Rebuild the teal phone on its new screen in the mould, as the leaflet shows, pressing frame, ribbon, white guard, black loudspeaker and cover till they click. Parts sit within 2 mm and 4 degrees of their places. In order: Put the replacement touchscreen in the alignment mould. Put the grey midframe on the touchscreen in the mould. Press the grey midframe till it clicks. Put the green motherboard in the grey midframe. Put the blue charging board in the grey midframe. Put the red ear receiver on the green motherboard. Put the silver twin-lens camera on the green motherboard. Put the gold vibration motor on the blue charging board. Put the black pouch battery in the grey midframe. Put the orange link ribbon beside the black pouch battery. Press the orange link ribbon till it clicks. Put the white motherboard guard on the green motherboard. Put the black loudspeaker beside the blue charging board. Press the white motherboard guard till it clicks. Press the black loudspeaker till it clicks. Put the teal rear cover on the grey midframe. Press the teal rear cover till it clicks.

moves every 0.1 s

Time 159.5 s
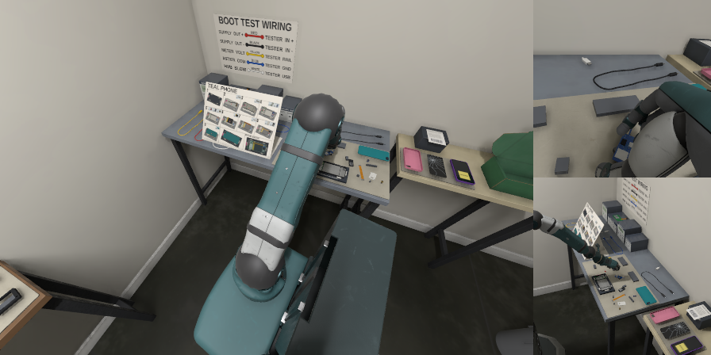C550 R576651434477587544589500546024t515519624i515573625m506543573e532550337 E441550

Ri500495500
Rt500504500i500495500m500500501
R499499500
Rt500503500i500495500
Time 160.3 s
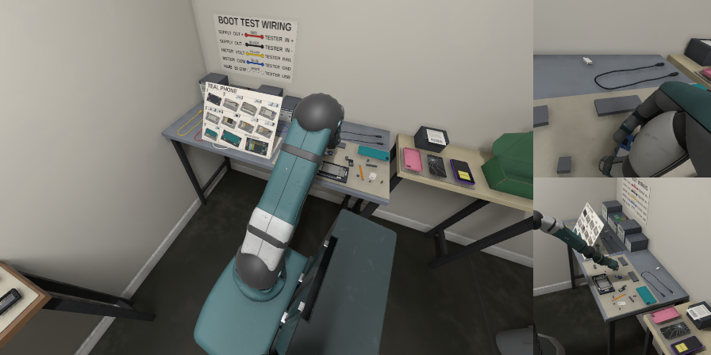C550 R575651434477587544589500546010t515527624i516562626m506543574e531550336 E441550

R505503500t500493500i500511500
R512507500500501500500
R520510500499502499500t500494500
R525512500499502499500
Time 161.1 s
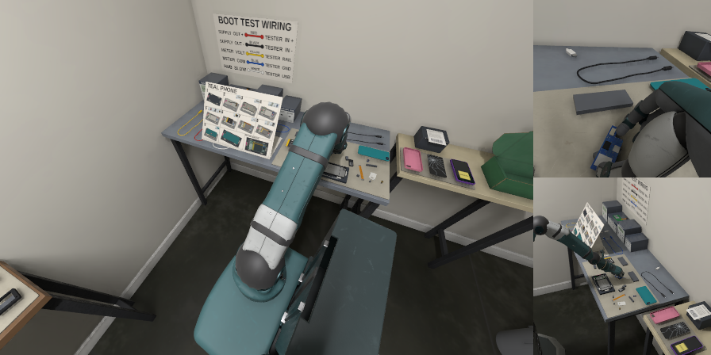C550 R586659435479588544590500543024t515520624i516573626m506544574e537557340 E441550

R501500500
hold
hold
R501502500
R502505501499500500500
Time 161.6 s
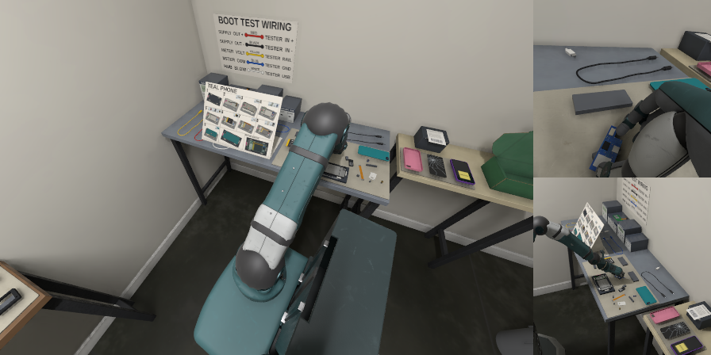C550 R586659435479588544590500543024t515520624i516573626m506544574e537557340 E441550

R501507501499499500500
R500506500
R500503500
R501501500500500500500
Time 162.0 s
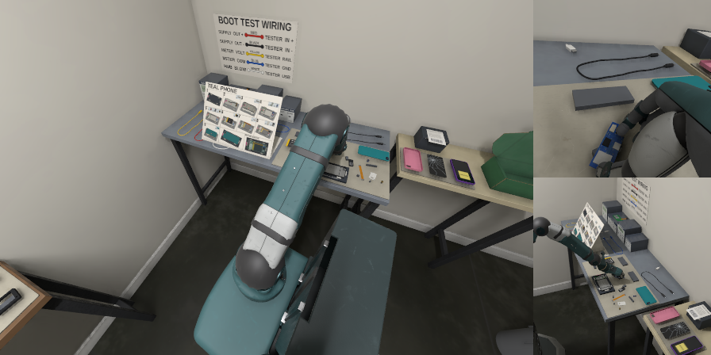C550 R586661435479588543590500543024t515520624i516573626m506544574e538559341 E441550

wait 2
Rt500502500i500499500
Rt500505500i500495500
Rt500505500
Rt500504500i500495500
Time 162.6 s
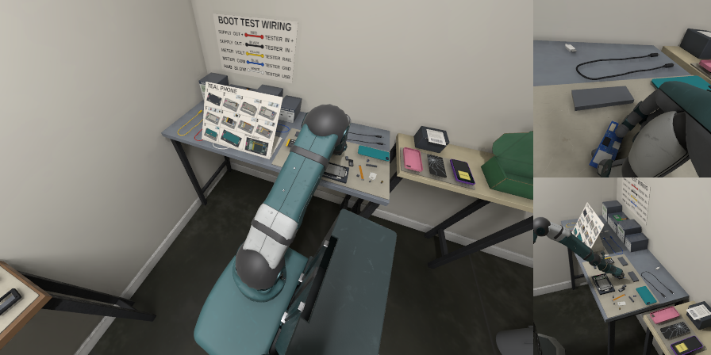C550 R587662435479588543590500543019t515523624i516570626m506544574e538559341 E441550

Rt500501500i500499500
Rt500503500i500495499m500500499
Rm500500497
Rt500503499
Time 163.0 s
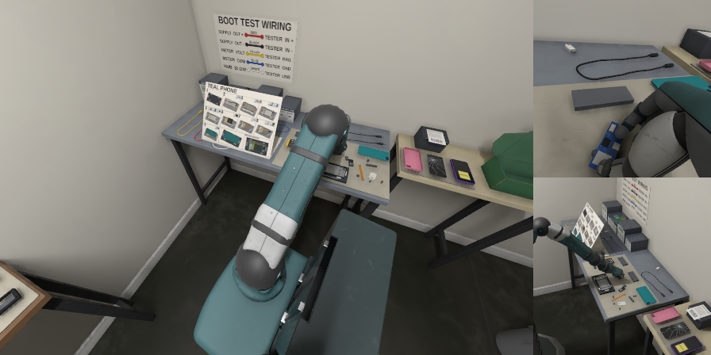C550 R587661435479588543590500543019t515523625i515569626m507544572e538559341 E441550

Rm500500497
Rm500500497
hold
hold
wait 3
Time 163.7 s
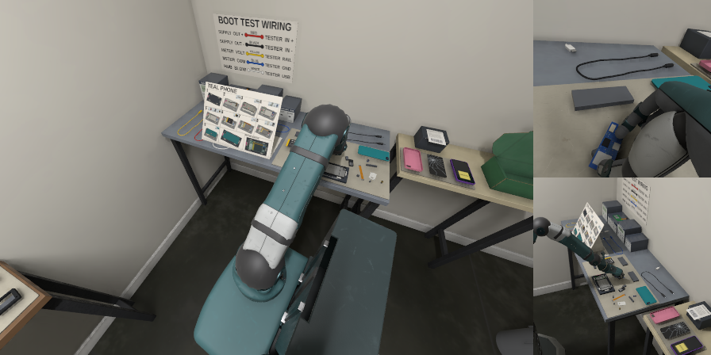C550 R586661435479588543590500543019t515522624i515569626m507544569e538559341 E441550

R499499500
R499498500
R500498500
R500498500
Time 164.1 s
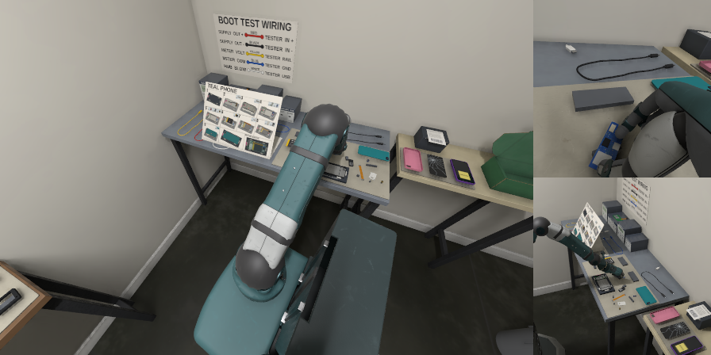C550 R586661435479588543590500543019t515522624i515569626m507544569e538558341 E441550

R500498500
R500498500
hold
hold
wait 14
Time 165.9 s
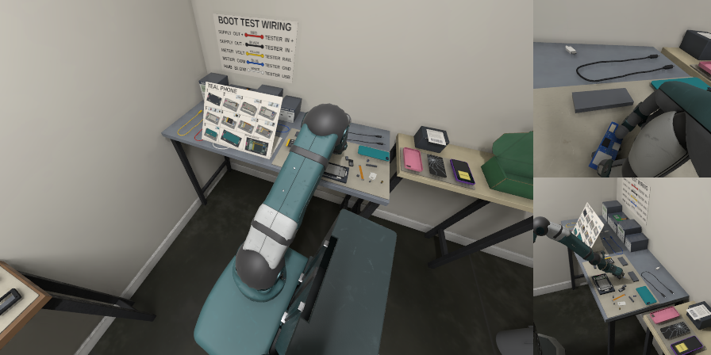C550 R586660435479588543590500543019t515522624i515569626m507544569e538558341 E441550

R500489500
R497479499
R485475493499499501500
R471477488498498503500
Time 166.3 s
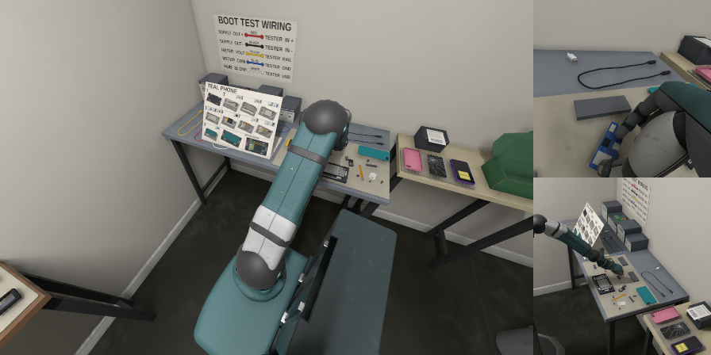C550 R584653434479588542590501544019t515522624i515569626m507544569e535553337 E441550

R461483484497498504500
R460489482497497504500
R467493485497497503500
R477496489
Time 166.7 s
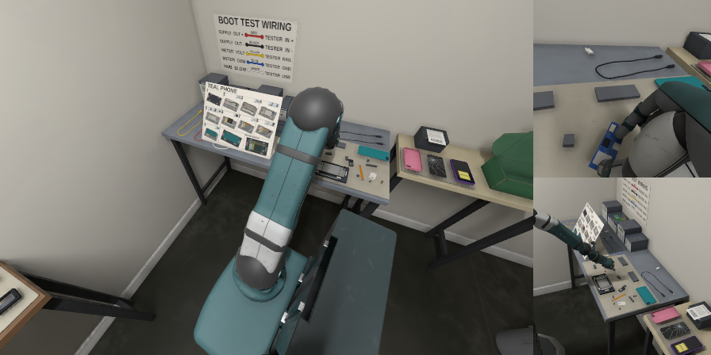C550 R569648426473588538588506547019t515522624i515569626m507544569e527544331 E441550

R487499495
hold
R499500501499500501500
hold
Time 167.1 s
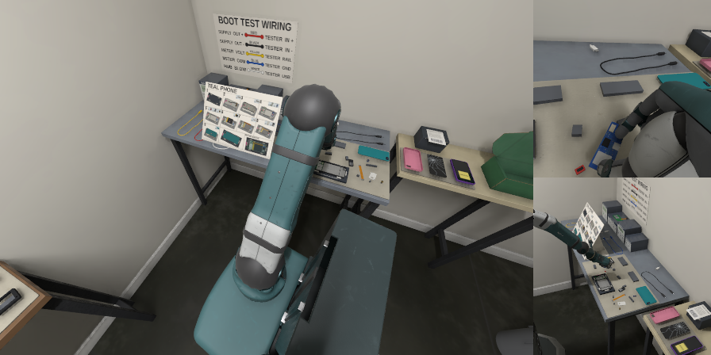C550 R566647425472589537588508547019t515522624i515569626m507544569e526543329 E441550

hold
hold
B496500503
B489500508
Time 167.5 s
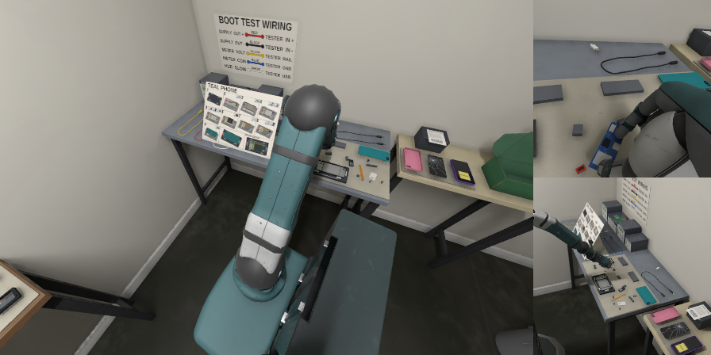C550 R566647425472589537588508547019t515522624i515569626m507544569e526543329 E441550

R501500499 B481500514
B474500519
B466499524
R500500500 B459499530
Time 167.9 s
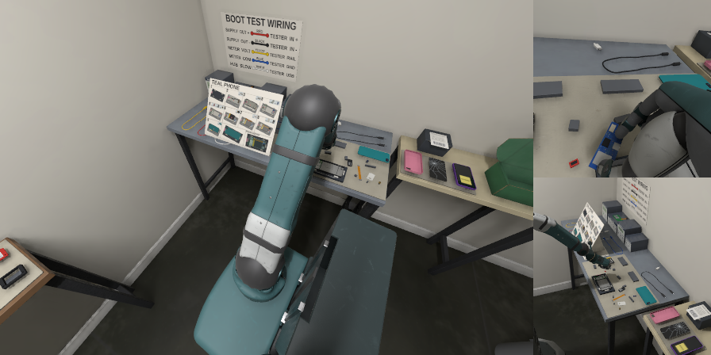C550 R566647425472589537588508547019t515522624i515569626m507544569e525543330 E441550

B453499533
R500500500 B448498537
B442498542
B438497544
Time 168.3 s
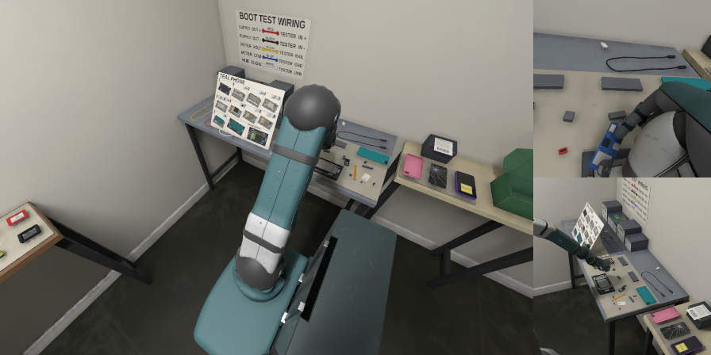C550 R566647425472589537588508547019t515522624i515569626m507544569e524543331 E441550

B434497547
R499500500 B431497549
B429497549
B428496551
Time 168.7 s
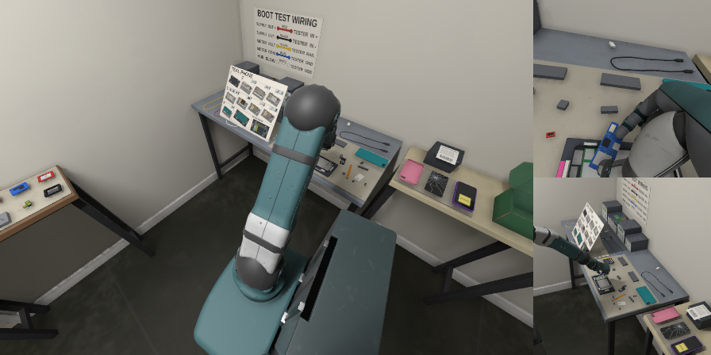C550 R565647425472589537588508547019t515522624i515569626m507544569e523543331 E441550

B427496552
B428496550
B430497548
B432497547
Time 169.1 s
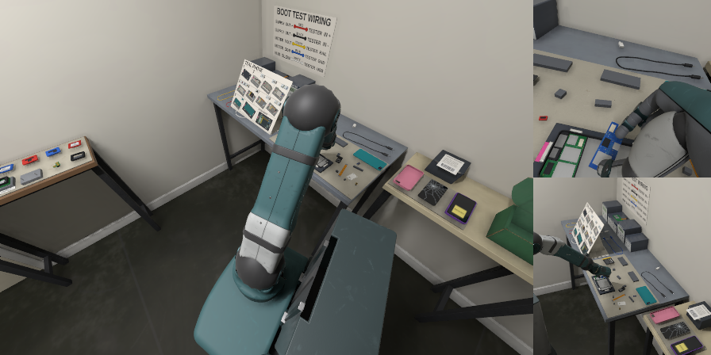C550 R565647425472589537588508547019t515522624i515569626m507544569e523543331 E441550

B436497546
B440497544
B444497539
B449498535
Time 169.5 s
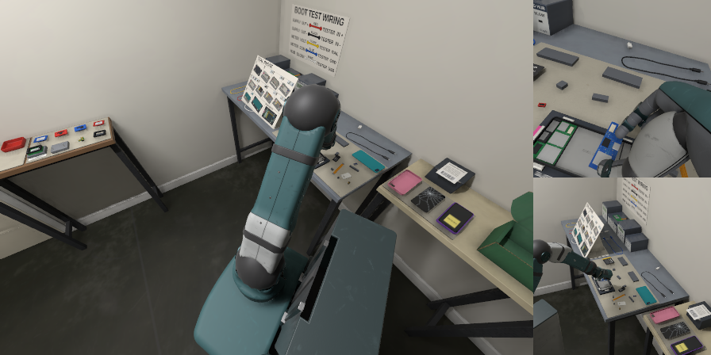C550 R565647425472589537588508547019t515522624i515569626m507544569e524543331 E441550

B455498530
R500500501 B462499526
B469499521
R500500500 B477499516
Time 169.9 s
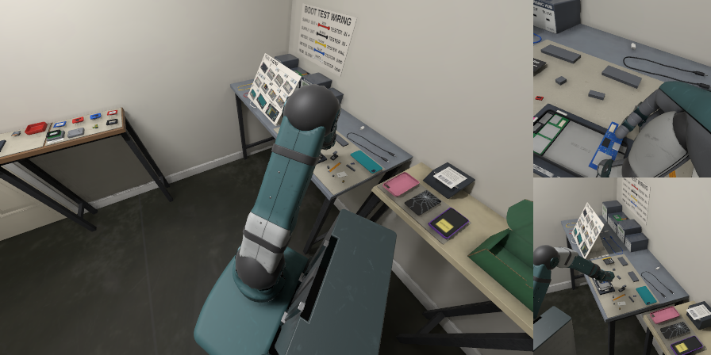C550 R565647425472588537588508547019t515522624i515569626m507544569e525543330 E441550

R500500500 B484499511
B492499505
hold
hold
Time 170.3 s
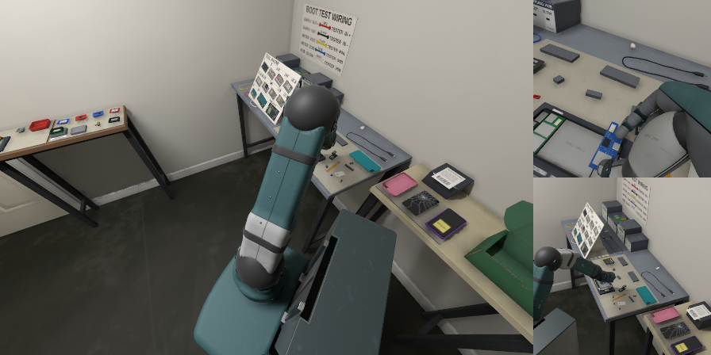C550 R566647425472589537588508547019t515522624i515569626m507544569e526543329 E441550

hold
hold
hold
hold
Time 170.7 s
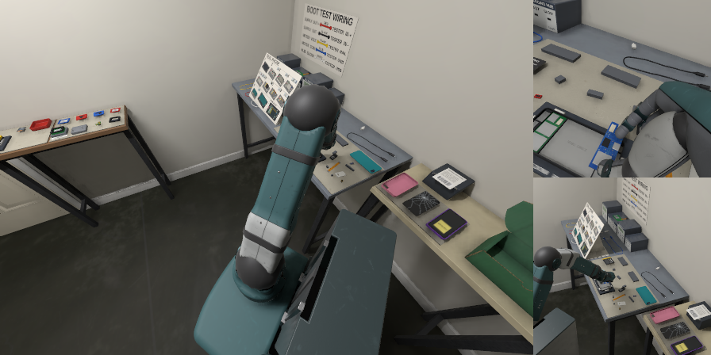C550 R566647425472589537588508547019t515522624i515569626m507544569e526543329 E441550

hold
hold
R501512498501501500500 B500500500
R503523497501502501500
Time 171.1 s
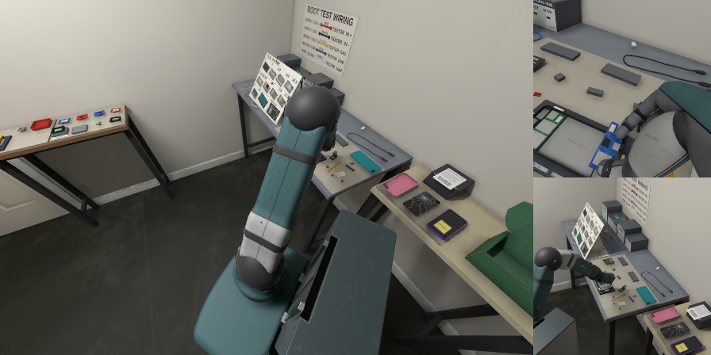C550 R566651424472588538588508546019t515522624i515569626m507544569e526544330 E441550

R503524498
R501518499
R500509499
hold
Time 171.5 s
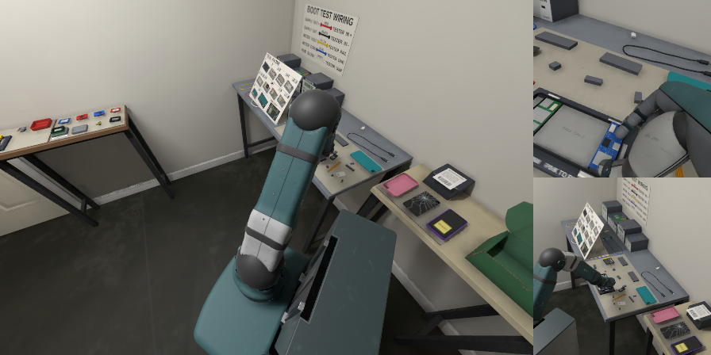C550 R566657424472588538589509546019t515522624i515569626m507544569e528547334 E441550

R500500500
R500500500
hold
R500502500
R500504500500501500500
R501503500
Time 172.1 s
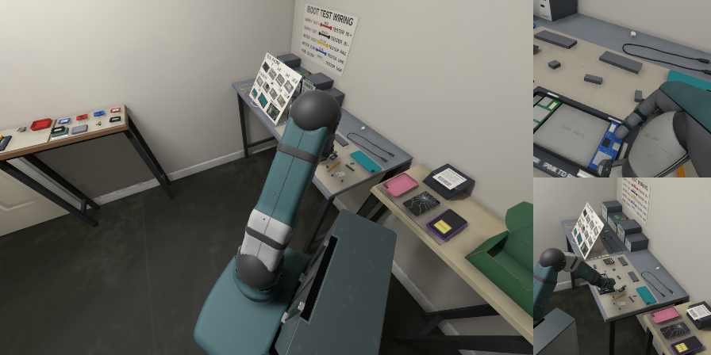C550 R566658424472588538589509545019t515522624i515569626m507544569e529548334 E441550

R501502500
R500501500500500500500
R500500500
hold
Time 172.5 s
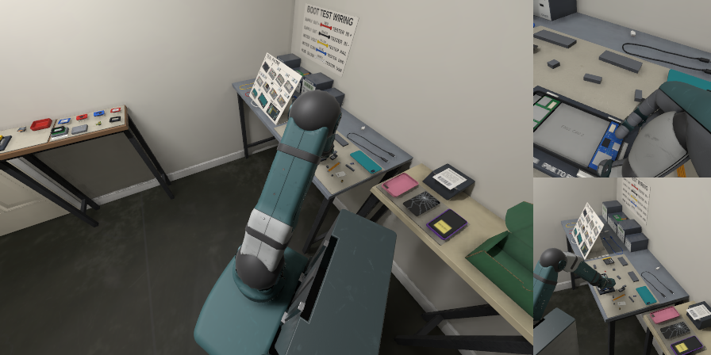C550 R567659424472588538589509545019t515522624i515569626m507544569e529548334 E441550

hold
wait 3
Ri500497499
Rt500501500i500500499m500500502
Rt500499500i500504500
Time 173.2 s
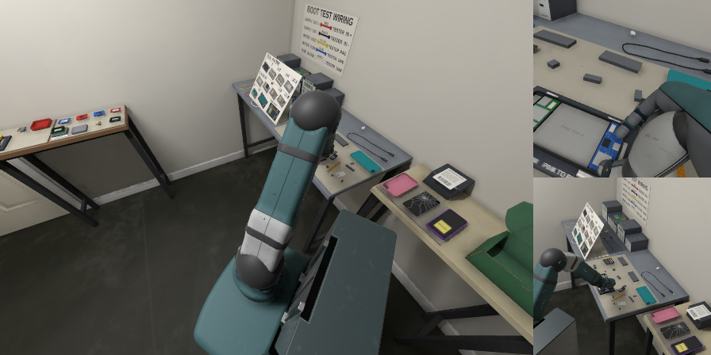C550 R567658424472588538589509545019t515522624i515569625m507544570e529548334 E441550

Rt500498500i500505500m500501503
Rm500500502
Rt500498500m500500503
hold
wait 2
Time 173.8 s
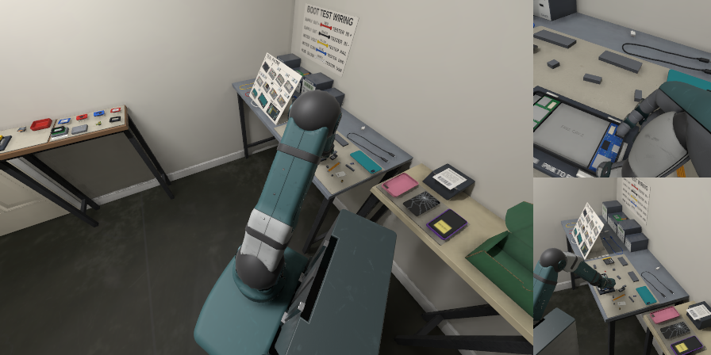C550 R567658424472588538589509545024t515520624i515574625m507544574e529548334 E441550

R500492500
R500483500
R500478499
R500479499
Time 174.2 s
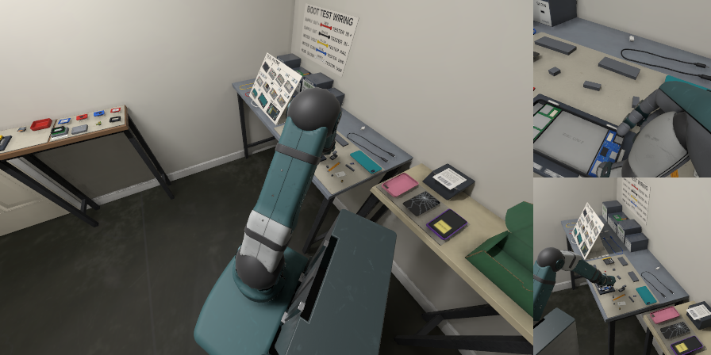C550 R567653424472588538589509545024t515520624i515574625m507544574e527545332 E441550

R500486500
hold
R500499501
hold
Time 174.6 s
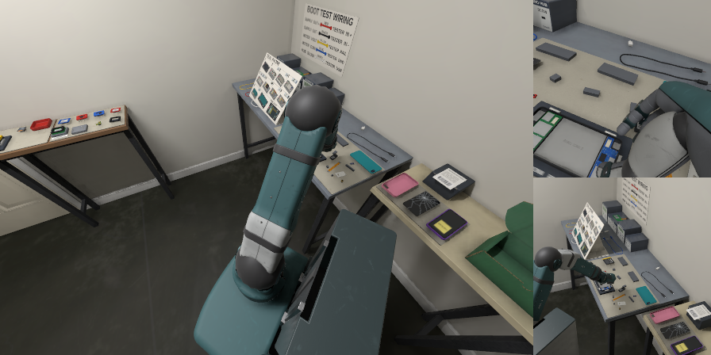C550 R567649424472588538589509545024t515520624i515574625m507544574e526544330 E441550

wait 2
Rt500499501i500501501
Rt500492502i500509502
Rt500481501i500520501
Rt500474499i500524499
Rt500476497i500522496
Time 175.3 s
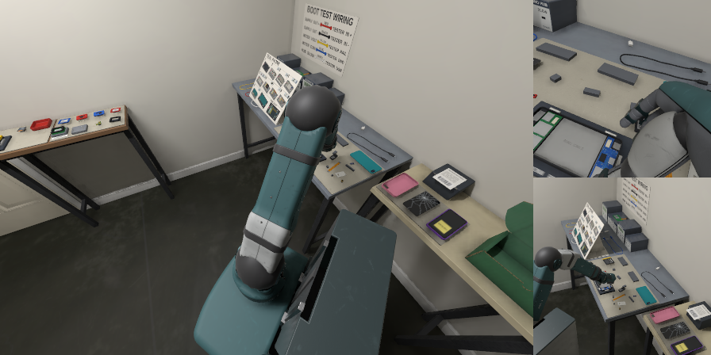C550 R567649424472588538589509545051t515503626i515593627m507544574e526544330 E441550

hold
hold
hold
hold
hold
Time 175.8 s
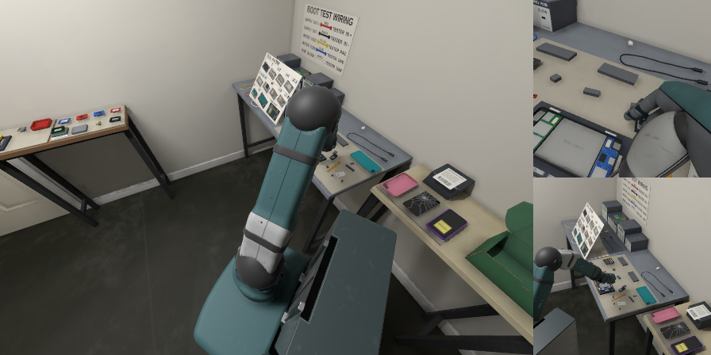C550 R567649424472588538589509545070t515488623i515602625m507544574e526544330 E441550

R510501496500501499500t500504501i500498500
R521503491501503498500t500515501i500489500
R533506484501504497500t500515500i500490500
R542507479501505496500t500513496i500493498
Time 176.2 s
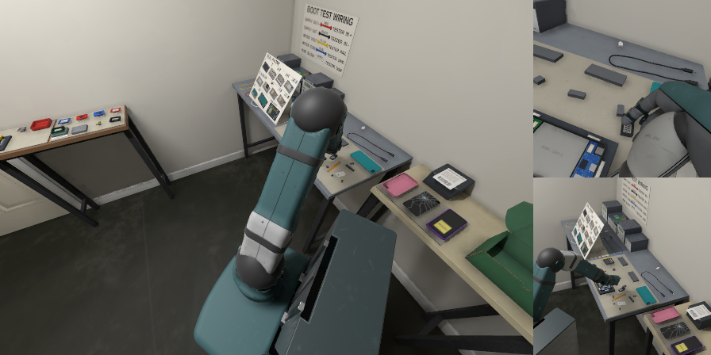C550 R575650421475588540590506542052t515500624i515591626m507544574e529544329 E441550

R545507476501506495500t500510491i500491488
R543507476501506495500t501512484i501488482
R533506480501505496500t501510486i501490485
R523504485501503497500t501511491i501491493
